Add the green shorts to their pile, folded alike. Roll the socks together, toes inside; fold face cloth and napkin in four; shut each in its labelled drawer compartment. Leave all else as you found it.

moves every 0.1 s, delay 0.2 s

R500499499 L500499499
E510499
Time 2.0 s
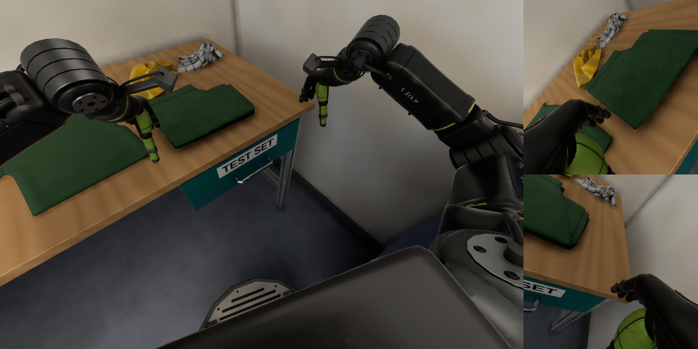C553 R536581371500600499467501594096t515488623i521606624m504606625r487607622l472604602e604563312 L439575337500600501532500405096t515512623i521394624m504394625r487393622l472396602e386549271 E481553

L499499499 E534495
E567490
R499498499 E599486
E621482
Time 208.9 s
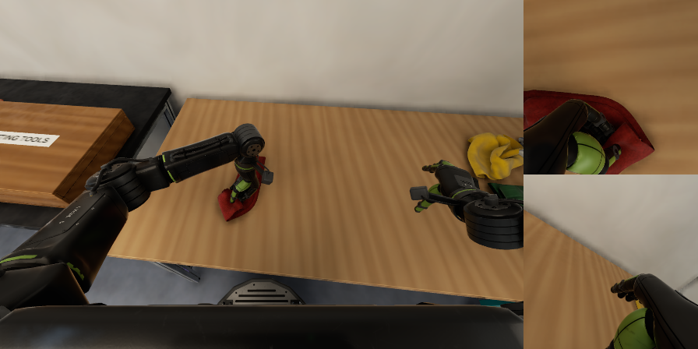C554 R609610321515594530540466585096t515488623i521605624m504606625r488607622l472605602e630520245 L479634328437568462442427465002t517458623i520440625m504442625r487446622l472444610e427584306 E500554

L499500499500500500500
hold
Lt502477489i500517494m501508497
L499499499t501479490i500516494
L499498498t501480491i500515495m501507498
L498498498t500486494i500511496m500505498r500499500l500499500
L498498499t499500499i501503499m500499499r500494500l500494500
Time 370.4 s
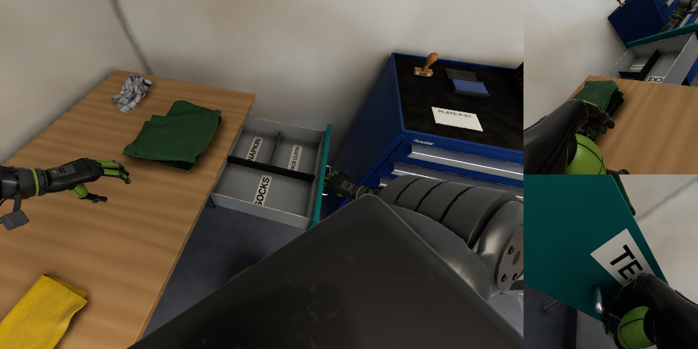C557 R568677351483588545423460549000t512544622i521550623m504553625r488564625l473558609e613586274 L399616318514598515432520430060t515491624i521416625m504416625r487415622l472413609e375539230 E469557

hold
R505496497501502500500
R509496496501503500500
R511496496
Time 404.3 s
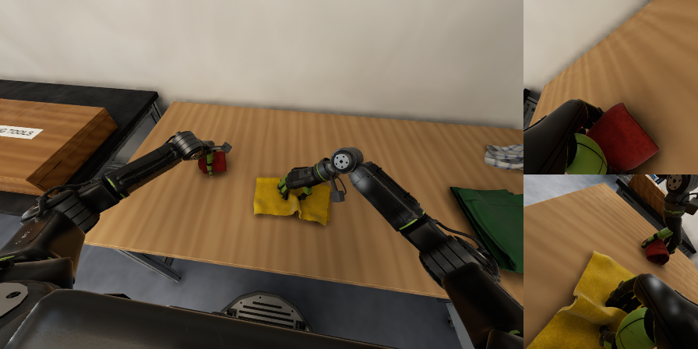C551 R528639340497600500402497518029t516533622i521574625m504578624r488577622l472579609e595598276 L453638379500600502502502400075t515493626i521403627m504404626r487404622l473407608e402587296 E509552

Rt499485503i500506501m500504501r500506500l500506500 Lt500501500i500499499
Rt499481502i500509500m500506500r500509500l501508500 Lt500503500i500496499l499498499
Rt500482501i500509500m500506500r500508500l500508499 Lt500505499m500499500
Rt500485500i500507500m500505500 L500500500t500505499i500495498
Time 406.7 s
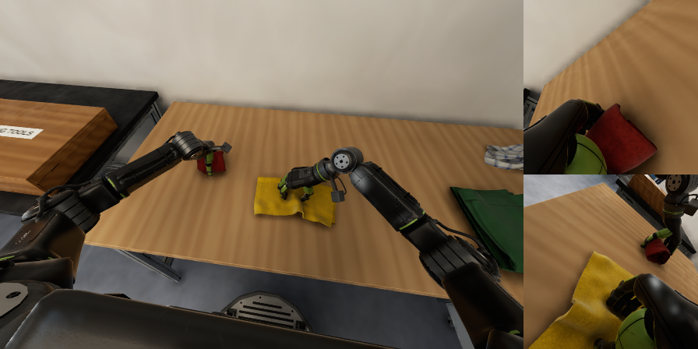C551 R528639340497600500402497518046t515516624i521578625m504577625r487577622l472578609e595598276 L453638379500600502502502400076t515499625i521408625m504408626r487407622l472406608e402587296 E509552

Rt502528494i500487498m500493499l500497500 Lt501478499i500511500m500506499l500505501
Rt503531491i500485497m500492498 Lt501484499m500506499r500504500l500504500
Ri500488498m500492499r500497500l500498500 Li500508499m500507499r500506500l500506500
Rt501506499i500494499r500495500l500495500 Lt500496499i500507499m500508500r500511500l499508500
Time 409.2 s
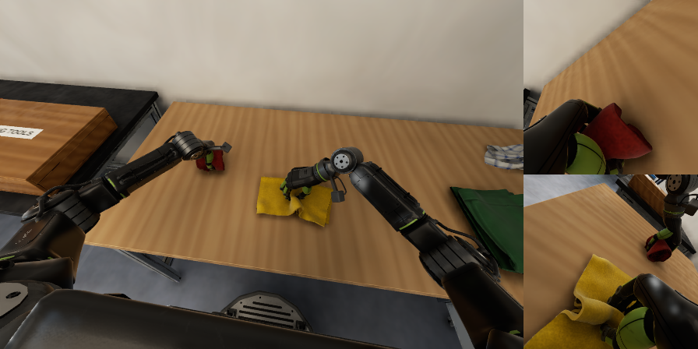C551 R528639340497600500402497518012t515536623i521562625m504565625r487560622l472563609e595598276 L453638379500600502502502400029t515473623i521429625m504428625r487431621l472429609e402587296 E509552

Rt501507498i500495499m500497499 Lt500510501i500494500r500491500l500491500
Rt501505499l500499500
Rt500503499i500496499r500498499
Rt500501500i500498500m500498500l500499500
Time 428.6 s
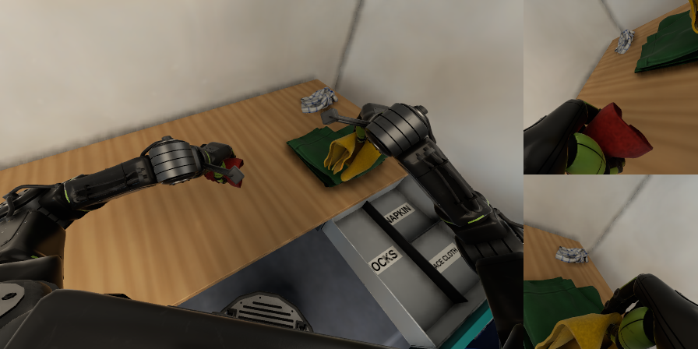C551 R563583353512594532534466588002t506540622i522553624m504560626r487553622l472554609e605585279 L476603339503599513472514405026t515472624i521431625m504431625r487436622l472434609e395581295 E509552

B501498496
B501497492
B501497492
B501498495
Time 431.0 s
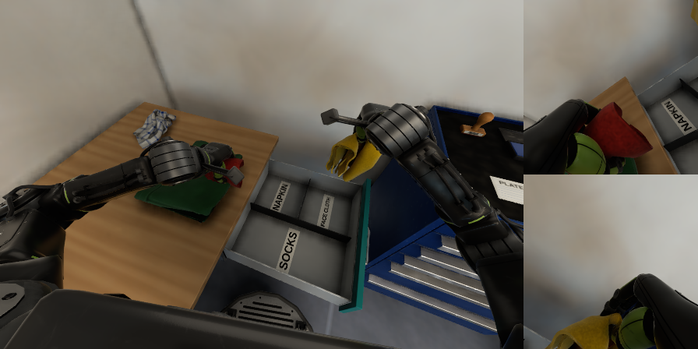C551 R563583352512594532534466588001t505540622i522552624m504560626r488553622l472554609e604585278 L476603338503599513472514405026t515472624i521431625m504431625r487436622l472434609e394581294 E509552

hold
hold
hold
hold
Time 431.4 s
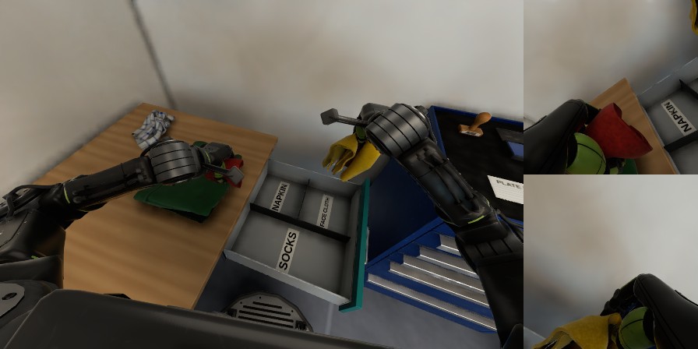C551 R564583353512594532534466588001t505540622i522552624m504560626r488553622l472554609e605585279 L476603339504599513472514405026t515472624i521431625m504431625r487436622l472434609e395581295 E509552

hold
hold
hold
hold
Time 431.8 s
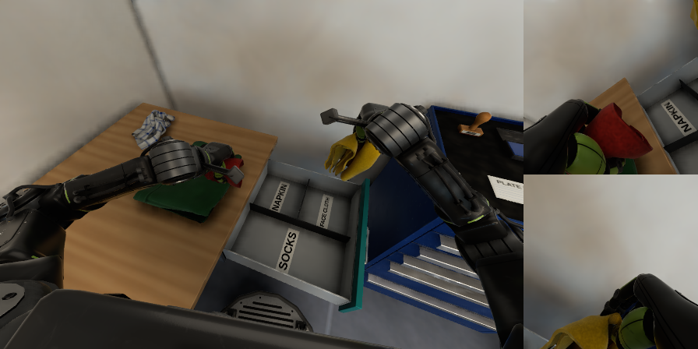C551 R563583353512594532534466588001t505540622i522552624m504560626r488553622l472554609e604585279 L476603339504599513472514405026t515472624i521431625m504431625r487436622l472434609e395581294 E509552

hold
E488502
E463505
E437509
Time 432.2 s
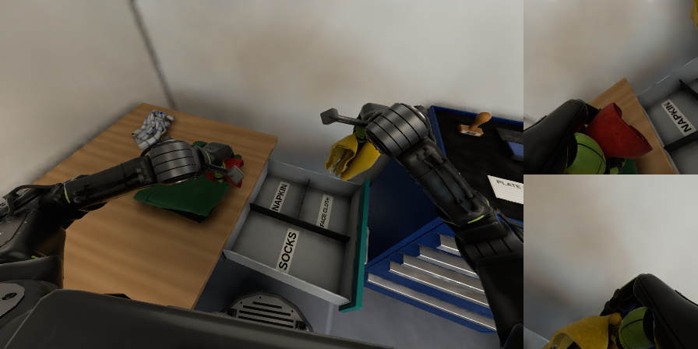C551 R563583353512594532534466588001t505540622i522552624m504560626r488553622l472554609e604585279 L476603339504599513472514405026t515472624i521431625m504431625r487436622l472434609e395581294 E509552

E425511
E436509
hold
hold
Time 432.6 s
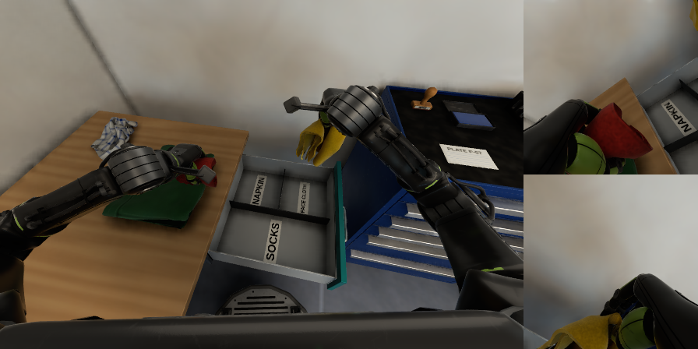C553 R537583364505594534514466593001t505540622i522552624m504560626r488553622l472554609e592585301 L454603332501599514493514401026t515472624i521431625m504431625r487436622l472434609e384581271 E496553

hold
hold
hold
hold
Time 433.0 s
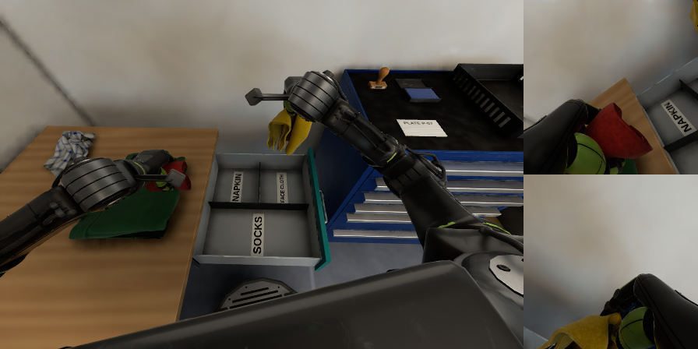C554 R519583368501594534502466594001t505540622i522552624m504560626r488553622l472554609e583585312 L442602325499599514506514401026t515472624i521431625m504431625r487436622l472434609e380580256 E489554

hold
R501501495499500500500
R501504490497500500500
R502508485496500500500
R502511481495500500500
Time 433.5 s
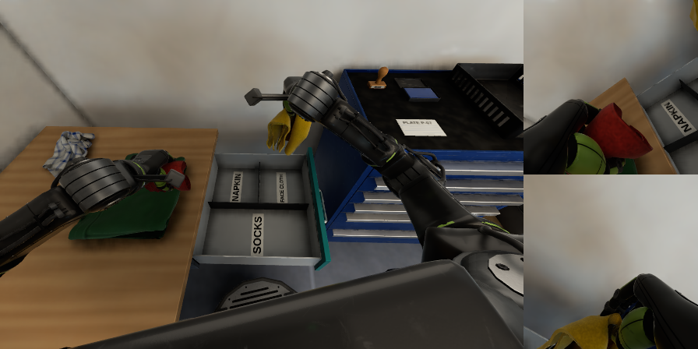C554 R519583367501594533501467594001t505540622i522552624m504560626r488553622l472554609e583585312 L442602325499599514506514401026t515472624i521431625m504431625r487436622l472434609e380580255 E488554

R502511480494501500500
R502512480494501500500
R502513480494500500500
R502514481493500500500
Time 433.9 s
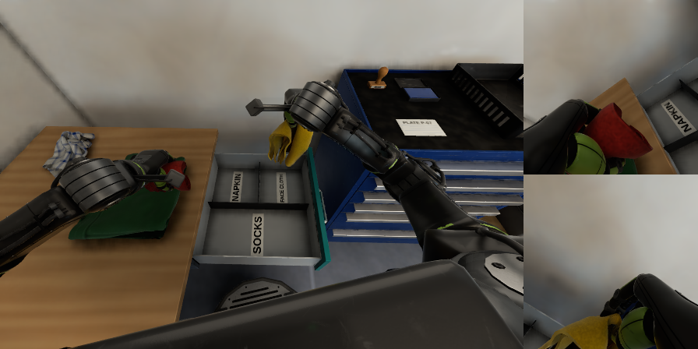C554 R519588360501596526502474596001t505540622i522552624m504560625r488552622l472554609e583587311 L442602325499599514506514401026t515472624i521431625m504431625r487436622l472434609e380580255 E488554

R502514482493500501500
R502515483494500501500
R502516484494501500500
R501517484493501500500
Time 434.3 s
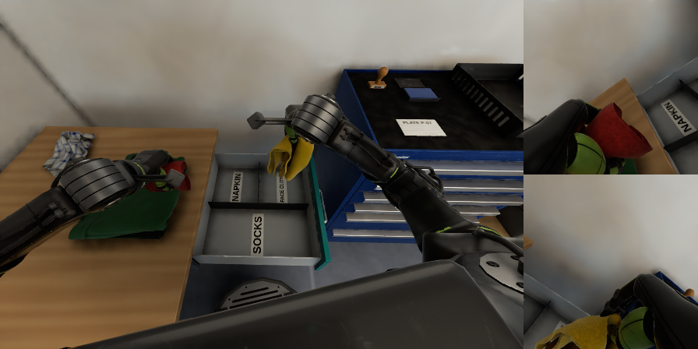C554 R520594351500599517502483599001t505540622i522552623m504560625r488552621l472554609e584591308 L442602325499599514506514401026t515472624i521431625m504431625r487436622l472434609e380580255 E488554

R500517485493500500500
R501518486493500500500e504505493
R501519487494500500500
R501519488495500500500
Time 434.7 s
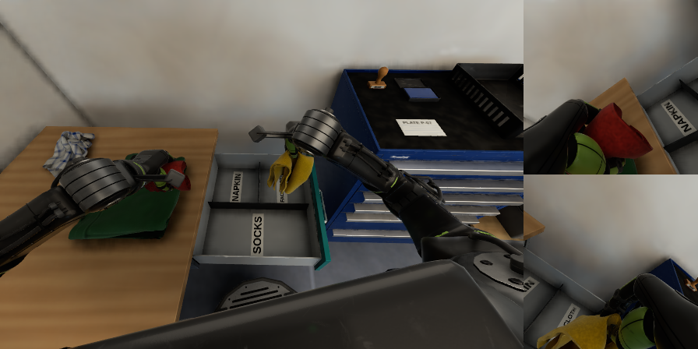C554 R520602344500600507502493600001t505540622i522552623m504560625r488552621l472554609e585595304 L442602325499599514506514401026t515472624i521431625m504431625r487436622l472434609e380580255 E488554

R500521488495500500500
R500521489495500500500
R501521490496500500500
R501521491496500500500
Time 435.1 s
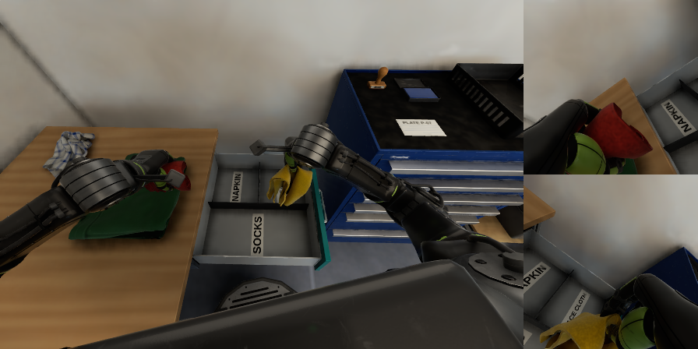C554 R520611339500600499502501600001t505540622i522552623m504560625r488551621l472554609e587598300 L442603325499599514506514401026t515472624i521431625m504431625r487436622l472434609e380580255 E488554

R501521491496500500500
R500521491496500500500
R500522491496500500500
R500522492495500500500
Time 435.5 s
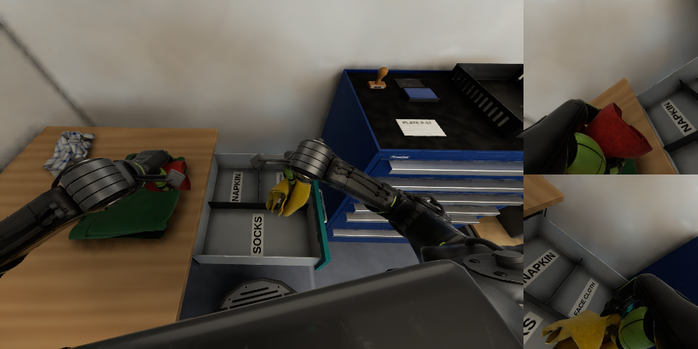C554 R521621334500600492502508600001t505540622i522551623m504560625r488551621l472554609e588601295 L442603325499599514506514401026t515472624i521431625m504431625r487436622l472434609e380580255 E488554

R501522493495500500500
R500522495495500501500
R501522498495501500500e502502495
R501521501495500500500e501501498
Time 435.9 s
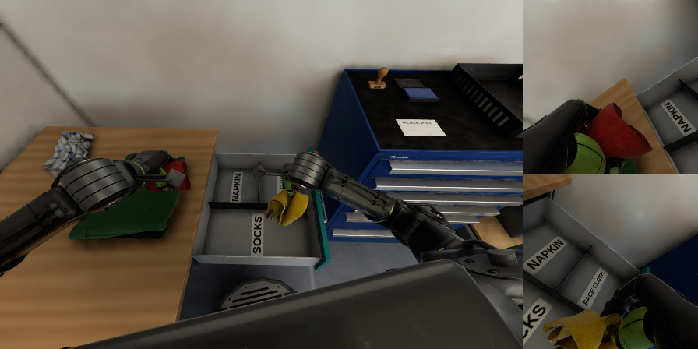C554 R521631331500599485502515599000t505540622i522551623m504560625r488551621l472554609e590604290 L442603325499599514506514401026t515472624i521431625m504431625r487436622l472434609e380580255 E488554

R500519508496500500500
R500516515497500500500
R501512519
R501510520499500500500
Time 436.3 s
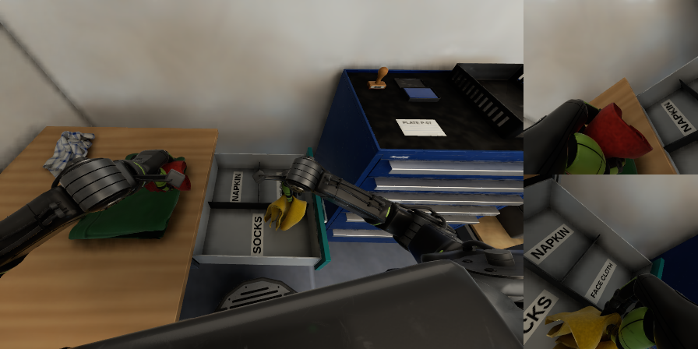C554 R521641332500597478502522597000t505540622i522551623m504559625r488551621l472554609e590605289 L442603325499599514506514401026t515472624i521431625m504431625r487436622l472434609e380580256 E488554

R501509521499501500500
R501509521499500501500
R500511520499500501500
R501512519
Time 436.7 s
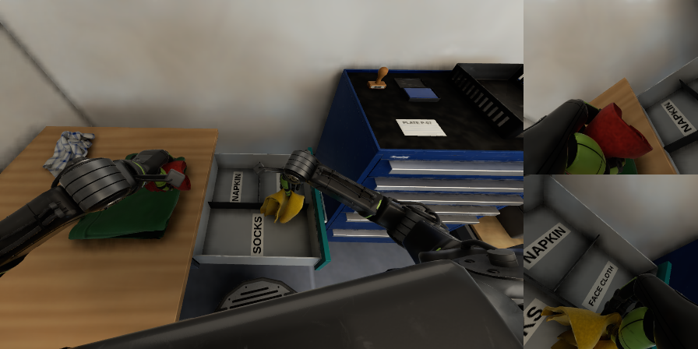C554 R521647341500597475503525597000t505540622i522551623m504559625r488551621l472554609e587605292 L442602325499599514506514401026t515472624i521431625m504431625r487436622l472434609e380580255 E488554

R501512519
R501512519
R501512519
R500512519
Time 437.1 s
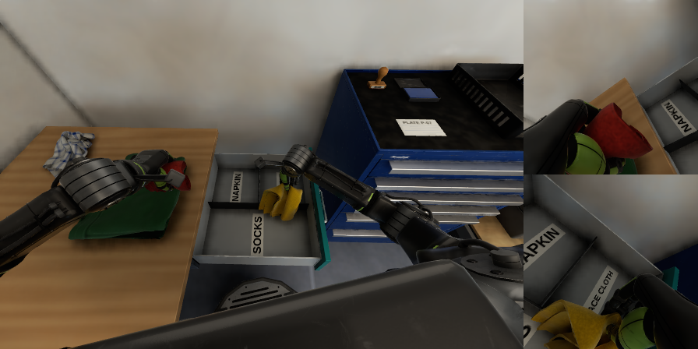C554 R521652350499596474502526596000t506540622i522551623m504559625r488551621l472554609e584605294 L442602325499599514506514401026t515472624i521431625m504431625r487436622l472434609e380580255 E488554

R500510517
R501508515
R501506511
R501504507
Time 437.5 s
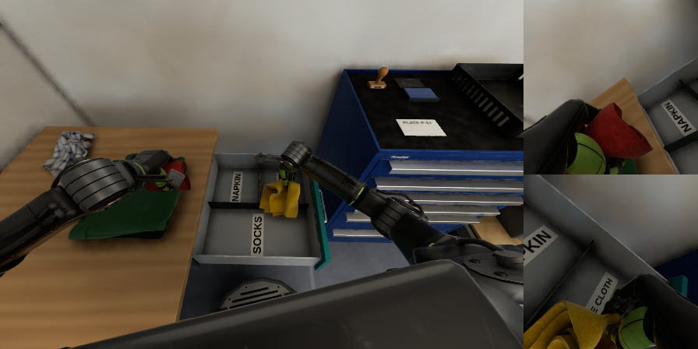C554 R521658358499597474502526596000t506540622i522551623m504559625r488551621l472554609e579605297 L442602325499599514506514401026t515472624i521431625m504431625r487436622l472434609e380580255 E488554

R500502503
hold
hold
hold
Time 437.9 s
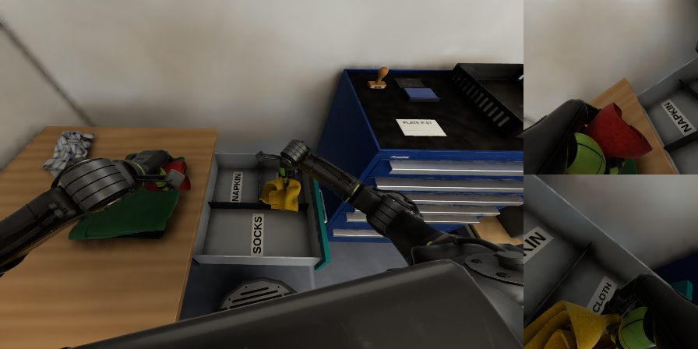C554 R521661362499597474502526597000t506540622i522551623m504559625r488551621l472554609e577604298 L442602325499599514506514401026t515472624i521431625m504431625r487436622l472434609e380580255 E488554

hold
R501501502
R502504504
R502506507
R502509510
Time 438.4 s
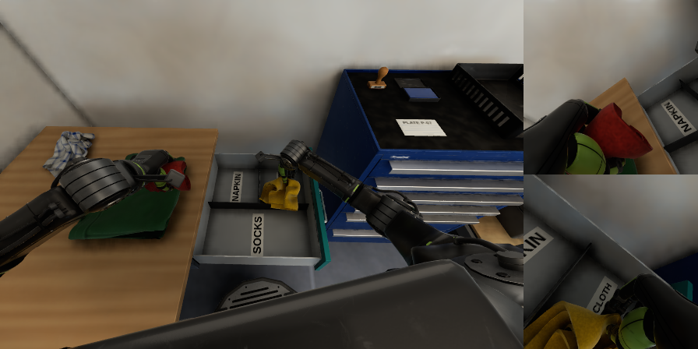C554 R521661363499597474502526597000t506540622i522551623m504559625r488551621l472554609e577604298 L442602325499599514506514401026t515472624i521431625m504431625r487436622l472434609e380580255 E488554

R502510511501500500500
R502510510
R502510510
R503510510501500499500
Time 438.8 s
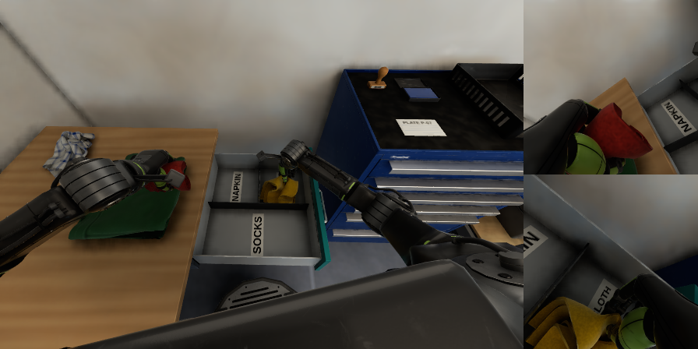C554 R521665366499597474502526597000t506540622i522551623m504559625r488551621l472554609e574604299 L442602325499599514506514401026t515472624i521431625m504431625r487436622l472434609e380580255 E488554

R503510510502500499500
R502510509503500500500
R502510509504500500500
R502510509504500500500
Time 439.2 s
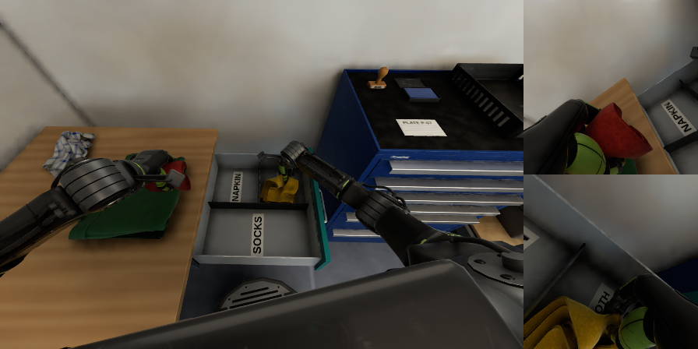C554 R522669371500597475502525597000t506540622i522551623m504559625r488551621l472554609e571604301 L442602325499599514506514401026t515472624i521431625m504431625r487436622l472434609e380580255 E488554

R501509508504500500500
R501508506504500500500
R501506505503500500500
R501504503502500500500
